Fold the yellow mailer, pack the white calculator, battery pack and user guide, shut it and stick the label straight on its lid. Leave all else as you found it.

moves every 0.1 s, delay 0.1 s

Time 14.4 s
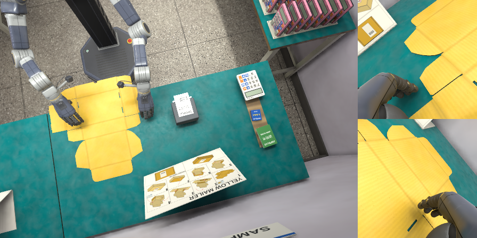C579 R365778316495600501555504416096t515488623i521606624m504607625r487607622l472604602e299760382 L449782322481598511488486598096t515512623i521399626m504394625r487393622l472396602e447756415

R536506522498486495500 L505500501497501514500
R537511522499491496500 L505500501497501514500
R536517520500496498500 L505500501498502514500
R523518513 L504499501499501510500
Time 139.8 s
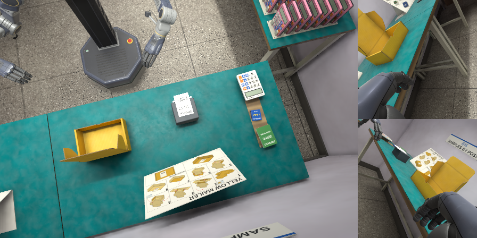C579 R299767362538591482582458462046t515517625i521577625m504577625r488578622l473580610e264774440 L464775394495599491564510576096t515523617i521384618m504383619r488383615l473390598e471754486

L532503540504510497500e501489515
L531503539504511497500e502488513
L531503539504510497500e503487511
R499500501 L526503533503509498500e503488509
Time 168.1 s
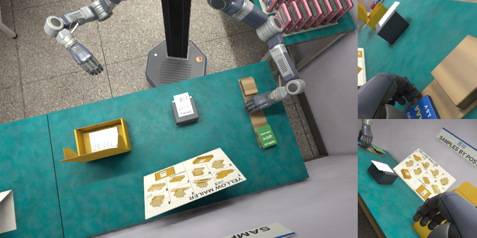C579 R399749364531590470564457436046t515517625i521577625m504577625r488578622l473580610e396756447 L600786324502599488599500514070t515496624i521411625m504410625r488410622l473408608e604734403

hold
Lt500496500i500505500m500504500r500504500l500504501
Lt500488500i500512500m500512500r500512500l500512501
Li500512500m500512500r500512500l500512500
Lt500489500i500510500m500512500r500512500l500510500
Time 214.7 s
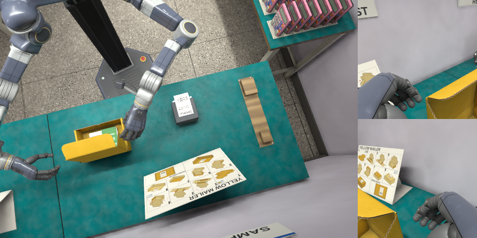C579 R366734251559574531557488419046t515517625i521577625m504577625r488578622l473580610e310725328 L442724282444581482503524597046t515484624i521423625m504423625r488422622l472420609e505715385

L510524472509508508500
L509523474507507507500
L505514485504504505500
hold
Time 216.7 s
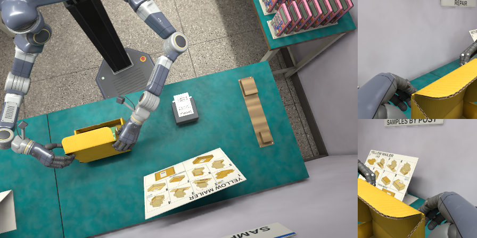C579 R378742262564576513557465425046t515517624i520578625m504577625r488578622l473580610e311742341 L429742275439577480513535593046t515484624i521423625m504423625r488422622l472420609e494727379

R498509517486500496500t500499500 L495509516486500497500
R497510517485500496500 L496510516485500496500
R497511516485499496500 L496511515485501496500t500499500i500501500
R497512515485499496500 L496512515485501496500
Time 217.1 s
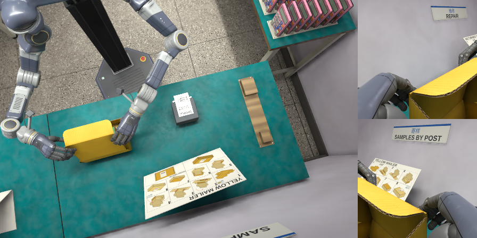C579 R377746269568573496554446435048t515515624i521578625m504577625r488578622l473580610e315753354 L427746281443574463516554583047t515484624i521422626m504423625r488422622l472420609e496736388

R497513514485500496500i500498500 L497512515485500496500
R497513515485500496500t500501501 L496512515485500496500
R497512515484500497500i500497500 L496513514485500496500
R496512514484500497500 L498512514484500496500
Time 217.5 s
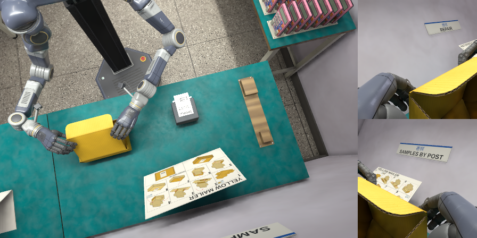C579 R376751274572566480550430449048t514515624i521579625m504577625r488578622l473580610e324762365 L425751287447567447520570569046t515484624i521422626m504423625r488422622l472420609e492748399

R494511512485499496500t501501500 L500511514485500496500i500502500
R496507508491499497500i499497500 L501507510490500497500
R498502504497500499500t501501500i499496500
Rt501501500
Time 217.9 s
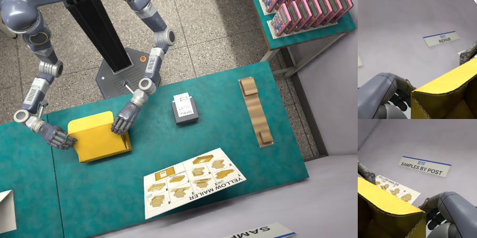C579 R374755277575558469547420463047t515516625i521578626m504577625r488578622l473580610e332767373 L425755291450558436522580556046t515484624i521422626m504423625r488422622l472420609e480761409

L500500501i501502499
L501499502
Rt501501499i500497499 L508495504
L515489507i500502500e512495505
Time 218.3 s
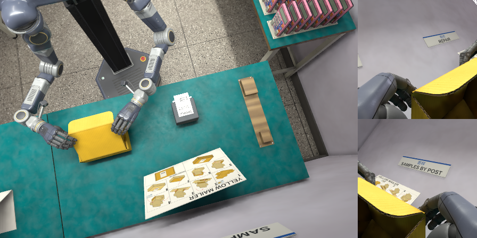C579 R374755277575558469547420463047t515516625i520577626m504577625r488578622l473580610e332767373 L426755291450559436523580556046t515484624i522423625m504423625r488422622l472420609e479761409

Ri501497499 L513484511502498499500i499501500e521490506
L504482514504496499500i499499501e521490506
L498481516504495499500e510496506
L496480516504495498500e490508507
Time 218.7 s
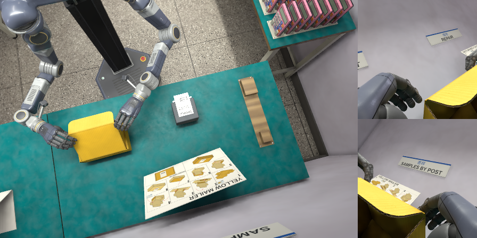C579 R374755277575558469547420462046t515516624i521577625m504577625r488578622l473580610e332767373 L430749295453562437522577559045t515483624i521423625m504423625r488422622l472420609e486758412

L494481518506494498500e470518507
L494482520508491497500e462520505
Rt500501501 L495484520509489496500e467514499
L496486519510488496500
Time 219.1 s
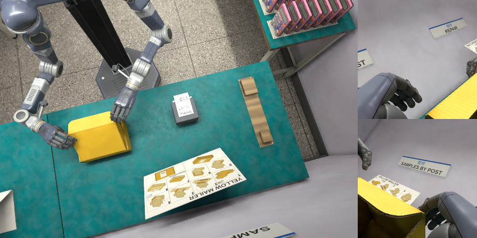C579 R374755277575558469547420462046t516516624i521577625m504577625r488578622l473580610e332767373 L427740304464571439517569570045t515483624i521423626m504423625r488422622l472420609e473765415

Ri500498500 L496489515511487496500
L496493508512487496500
L493496501511487496500
Rt499501500 L487498496511487496500
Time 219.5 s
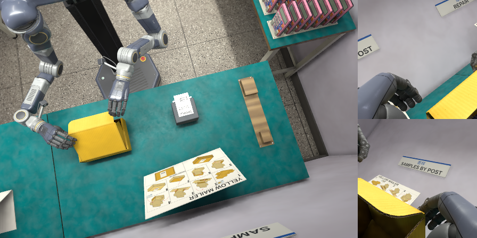C579 R374755277575558469547420462046t515517625i521577625m504577625r488578622l473580610e332767373 L426737308478581446507557582045t515483624i521423626m504423625r488422622l472420609e470764408

L481499494511487496500
L475500492511487496500
L471500490511487495500
Rt500500499 L467501488511488495500
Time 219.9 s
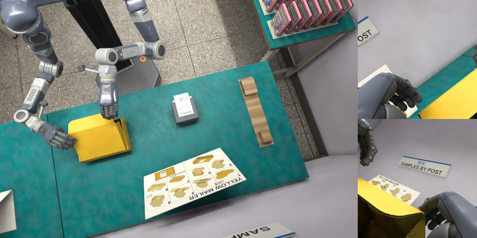C579 R374755277575558469547420462046t515517625i521577625m504577625r488578622l473580610e332767373 L416738304495591459491541591045t515483624i521423626m504423625r488422622l472420609e465753384

L464502486511488496500
L462503484511487496500t500501500
Ri500498501 L469504485509490497500
Rt501500500 L486507489505495499500e485485488
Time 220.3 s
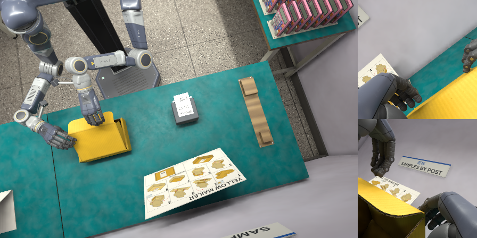C579 R374755277575558469547420462046t514516624i521577625m504577625r488578622l473580610e332767373 L402739299506596473477528593046t515484624i521423626m504423625r488422622l472420609e452743371

L500510492501499500500
L505511492
Ri500498499 L504511492
L503511491
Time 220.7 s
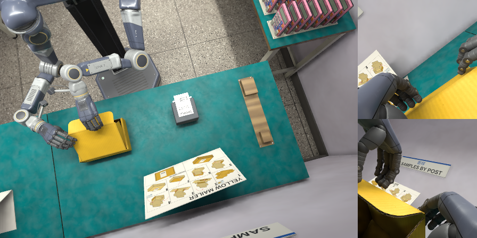C579 R374755277575558469547420463046t514516624i521577626m504577625r488578622l473580610e332767373 L401744294507597475475526593046t515484624i521423626m504423625r488422622l472420609e449740368

Rt501500501 L502510491
L503511491t500499500
L504511491t501498500
Rt501500500 L504511491t501496500
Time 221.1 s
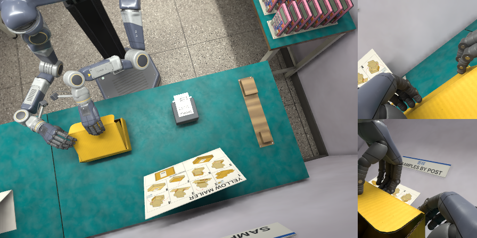C579 R374755277575558469547420463047t515516625i521577625m504577625r488578622l473580610e332767373 L402748290507597476475525594048t515486624i521423626m504423625r488422622l472420609e449740369

L503509493
L502505497t500495500
hold
Rt502501500 L501500500t500495500
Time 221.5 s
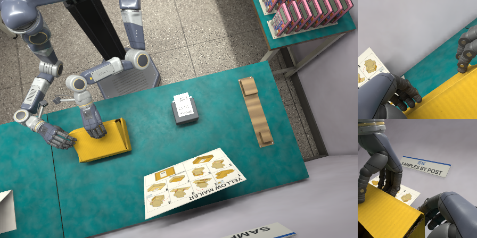C579 R374755278575558469547420463047t515516625i521576625m504577625r488578622l473580610e332767373 L402751287507597476475525594048t515486624i521423626m504423625r488422622l472420609e449741369

hold
R496497499 Lt501495500
R487491497e486494494 Lt501494500
R475485493t500501500i500501500
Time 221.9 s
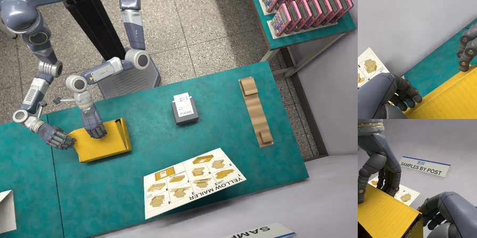C579 R373754277575558469547420463046t516516625i521576625m504577625r488578622l473580610e332767372 L403751287507597476475525594047t515485625i521423626m504423625r488422622l472420609e449741369

R464480489t499500500
R462479487500499502500 L500503502497500499500
R471482487501497505500 L499508506493500498500
R483488489501496509500 L499511509490500497500
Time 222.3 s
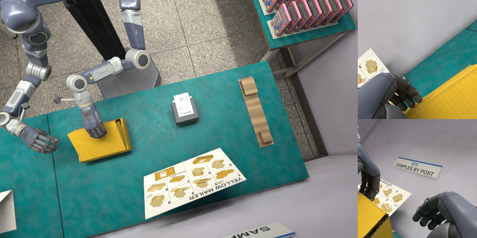C579 R357745271574561471550422463046t516516625i521577625m504577625r488578622l473580610e318759364 L402753288508595471476530592045t515483625i521423626m504423625r488422622l472420609e450743371

R495494493501494514500 L499513509489500497500
R502499496502493516500e478478481 L499514509488500497500
R504501496502493517500 L499514508488500497500
R504502497502492517500 L499514507489500497500
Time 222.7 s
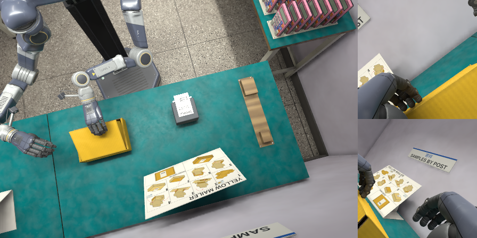C579 R355745269563575479567434466046t516516625i521577625m504577625r488578622l473580610e311752357 L402757290512590457477544587045t516482625i521423626m504423625r488422622l472420609e452748376

R505502497502492517500 L499514507489499497500t500498500m500499500
R505502497502493517500 L498513508490500498500t499498499
R505503498502493517500 L498508510495500499500i500500499
R505503498502492516500 L498505512501500500500
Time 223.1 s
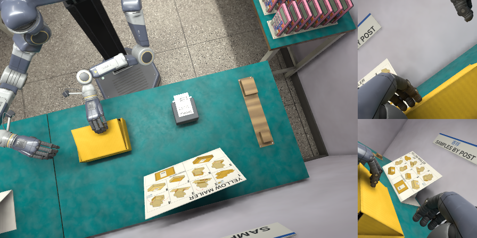C579 R356747267543589488585455474046t516516625i521577625m504577625r488578622l473580610e306742348 L401763293515582445479557580046t515483624i521422626m504422626r488422622l472420609e453754382

R505503498502492516500 L497505511505500501500t500499500m500501500
R506504498502492517500 L497508510509500502500t500502501m500503500e499498497
R506505499502492517500 L498508507512500503500i500503500m500504499
R506505499501493517500e502477480 L499509505512500504500
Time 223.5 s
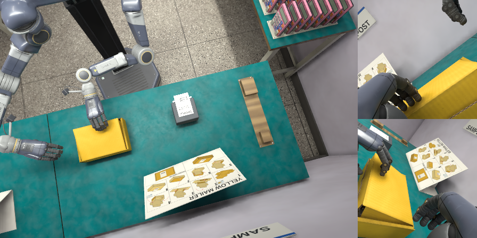C579 R357749266520598496596479484046t516516625i521577625m504577625r488578622l473580610e304733339 L400765297513588453478548585047t515482624i521421625m504420626r488422622l472420609e453755383

R506505498502493517500 L500510504512500504500m500504499
R506506498502492516500 L500511503510500503500m500504499
R507506499502492516500 L500512502507500502500i500499500
R505505500501494513500 L500510502
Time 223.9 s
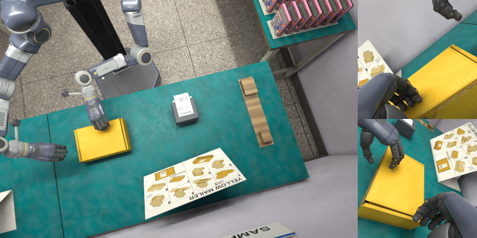C579 R359753265495600500600505495046t516516625i521577625m504577625r488578622l473580610e306724331 L400770298509594468476533591046t515483625i521424625m504422625r488422622l472420609e452753381

R503502500500497507500 L501505502501500500500m500503500
L501503502501500500500
hold
hold
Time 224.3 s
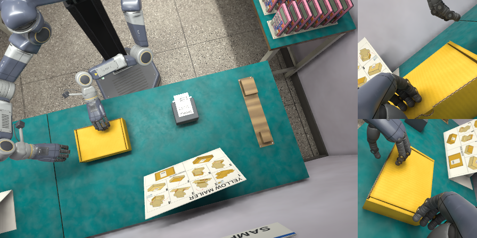C579 R359754265486599500599514499046t516516625i521577625m504577625r488578622l473580610e309720327 L399772299509595470476532592046t515483625i521422625m504422625r488422622l472420609e452753382

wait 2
Lm500503501
R501500501
hold
Lm500503501
R501499501
L501501502
L504485503
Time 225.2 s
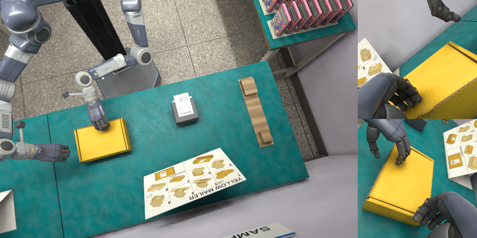C579 R360754265486599500599514499046t516516625i521577625m504577625r488578622l473580610e309720327 L399771299509595469476532592046t515483625i521422625m504423626r488422622l472420609e452753382

L510465504
L525461505m500499500
L541473506499500500500m500498499e524502507
L551483506m500498499e529507515
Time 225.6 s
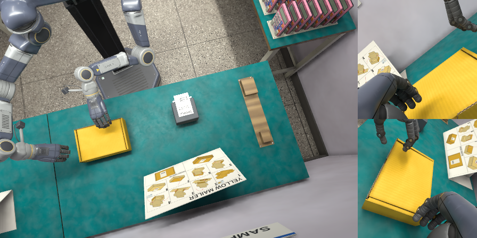C579 R360754264486599500599514499046t516516625i521577625m504577625r488578622l473580610e309720327 L407759300509595470476531592045t515483625i521422625m504425626r488422622l472420609e454752380

L553488506498500500500e527510520
L553491507m500499500
L553493508498500499500
L553494508
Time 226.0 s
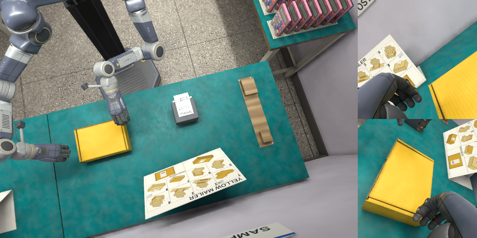C579 R360754264486599500599514499046t516516625i521577625m504577625r488578622l473580610e309720327 L430755302509594468476533591046t515483625i521422625m504423625r488422622l472420609e466756389

L553495509498500499500
L553496510498500499500
L552498512498499499500e510508529
L551499517496499499500e504510534
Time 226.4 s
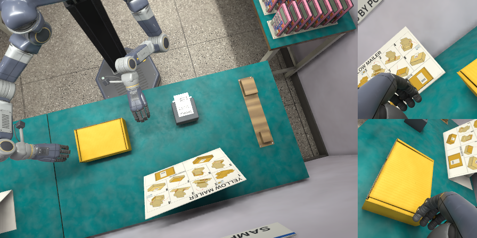C579 R360754264486599500599514499046t516516625i521577625m504577625r488578622l473580610e309720327 L453753306510593465476536590046t515483625i521422625m504423625r488422622l472420609e472761402

L549500522494500498500e494514541
L545501529491500498500
L541502536489500497500
L536504541488500496500
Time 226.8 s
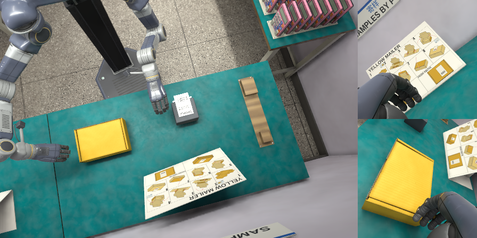C579 R360754264486599500599514499046t516516625i521577625m504577625r488578622l473580610e309720327 L474753316512589455477546586046t515483625i521422625m504423625r488422622l472420609e468767420

L532504542486500496500
L528505542486500496500
L526506542486500496500
L523508543486500496500
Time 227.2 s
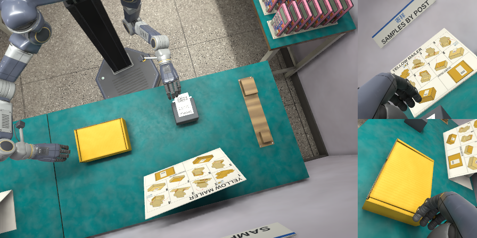C579 R360754265486599500599514499046t516516625i521577625m504577625r488578622l473580610e309720327 L488754333516577438480564574046t515483625i521422625m504423625r488422622l472420609e436770435

L521509544486500496500
L518507538487500496500
L510503521
L502501506498501499500
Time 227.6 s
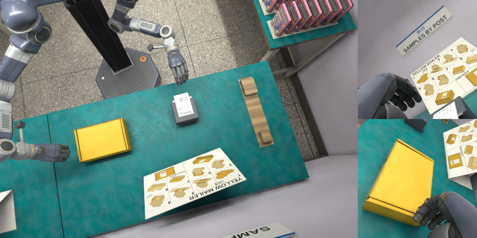C579 R360754265486599500599514499046t516516625i521577625m504577625r488578622l473580610e309720327 L497757349521562424483578560046t515483625i521422625m504423625r488422622l472420609e418764436

L499500500
hold
L500503499t500494499i500505500m500506500r500505500l500505500
L501515496i500510500m500510500l500510500
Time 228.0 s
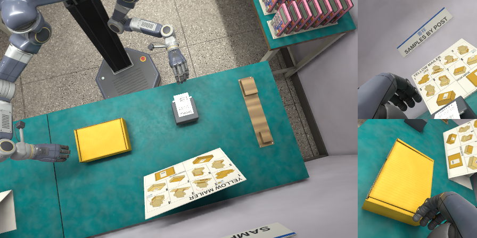C579 R360754264486599500599514499046t516516625i521577625m504577625r488578622l473580610e309720327 L497757349521562424484579559046t515483625i521423625m504423625r488422622l472420609e418764435

L503525491t500495500m500505500r500505500l500504500
L504526486t500497500i500504500m500505500r500506500l500504500
L505522483t500497500i500502500r500505500l500503500
L505515483t500496500
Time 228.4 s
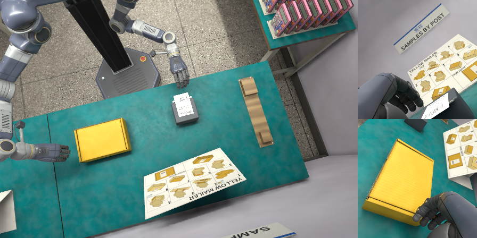C579 R360754264486599500599514499046t516516625i521577625m504577625r488578622l473580610e309720327 L498768343520562424484579560030t515477624i521432625m504432625r488431622l472428609e421765436

L505508484t501495499i500503500
L504504487t500501500i500500501
L503502489t500497500i500501500m500501500
L503500491t500500501i500499500m500499500
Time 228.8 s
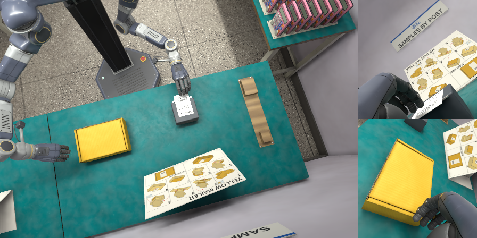C579 R360754264486599500599514499046t516516625i521577625m504577625r488578622l473580610e309720327 L500770337520562424484579560026t515474624i521433626m504433625r488432622l473430609e425767436

L502500493m500499500
Lt500501500
hold
hold
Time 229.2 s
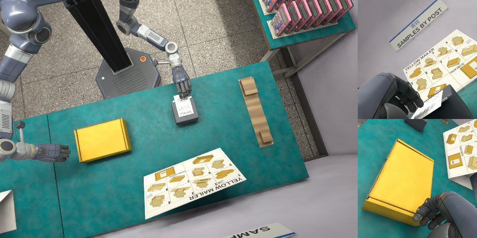C579 R360754264486599500599514499046t516516625i521577625m504577625r488578622l473580610e309720327 L501771334521562424484579560026t515474624i521433625m504432625r488432622l473430609e428768435

hold
Lt500495500i500505500m500505500r500506500l500505500
L501500501
Li500505500m500505500r500506500l500505500
Lt500496500i500505500m500505500r500506500l500506500
Lt500496500i500505500m500505500r500506500l500506500
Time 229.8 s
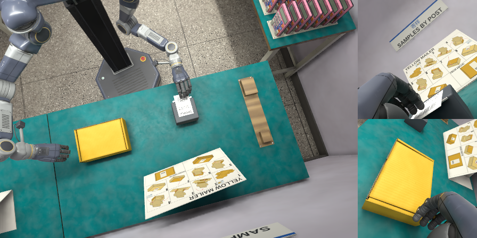C579 R360754264486599500599514499046t516516625i521577625m504577625r488578622l473580610e309720327 L501771334521562424484579560017t515469624i521437625m504437625r488437622l473435609e428768435

Lt500496500i500505500m500505500r500506500l500506500
Lt500496500i500506500m500505500r500506500l500506500
Lt500496500i500506500m500505500r500506500l500506500
Lt500496500i500506500m500505500
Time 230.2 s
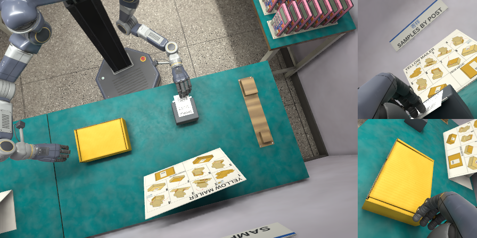C579 R360754264486599500599514499046t516516625i521577625m504577625r488578622l473580610e309720327 L501771334521562424484579560007t515465624i521443626m504443625r488445622l472442610e428768435

Lt500499499i500502499m500501499r500504499l500504500
Lt500493498i500504498m500502499
Lt501487496i500506497m500502498
Lt501485495i499507497m500503499r500502499
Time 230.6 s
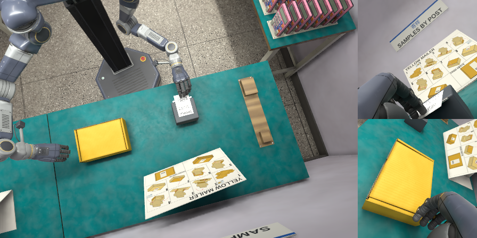C579 R360754264486599500599514499046t516516625i521577625m504577625r488578622l473580610e309720327 L501770334521561424484579559003t515464624i521446626m504445625r488449622l472448610e428768435

Lm500503498
Li499508497m500505498r501503499l500502500
hold
Lr501504498
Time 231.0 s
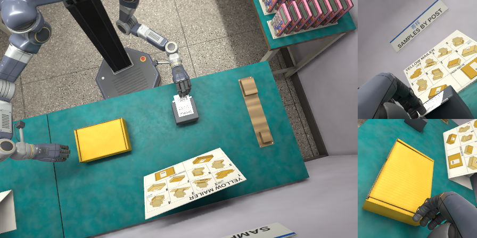C579 R360754265486599500599514499046t516516625i521577625m504577625r488578622l473580610e309720327 L501770334521561424485579559000t515461624i520447625m504445625r487448622l472449610e428768435

L501499501
R499499501 L500493502
L500485504
R499499502 L499475508
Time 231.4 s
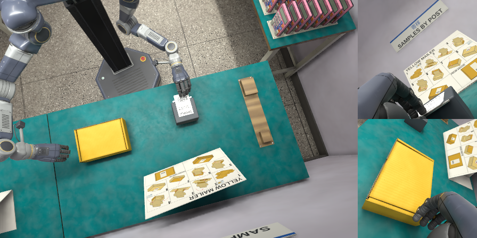C579 R360754264486599500599514499046t516516625i521577625m504577625r488578622l473580610e309720327 L501769334521561424484579559000t515460623i521447625m503447625r488449622l472450610e428768435

R500499503500500500500 L497467513i500508497r499500500
R500499502 L496464516502500500500
L495461519504500501500
L495459522508500503500
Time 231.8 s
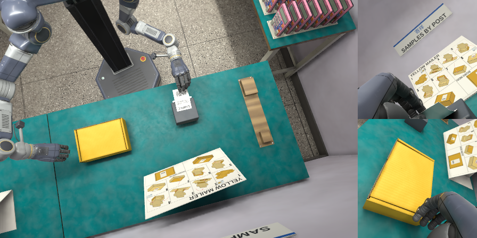C579 R359754265486599500599514499046t516516625i521577625m504577625r488578622l473580610e309720327 L499756339521563425484578561000t515459623i521448625m503447625r487451621l472450610e428768436

L493464516512501504500
L488479492514500504500
L482493469513500504500
L478497457510500503500
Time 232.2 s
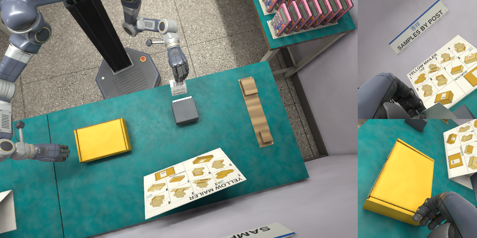C579 R359754265486599500599514499046t516516625i521577625m504577625r488578622l473580610e309720327 L495743343517575436481566573000t515459623i522448625m503447625r487451621l472450610e439770434

L475498454508499502500
L472499454506499502500
L471499455505500502500
L470499456504500502500e536486462
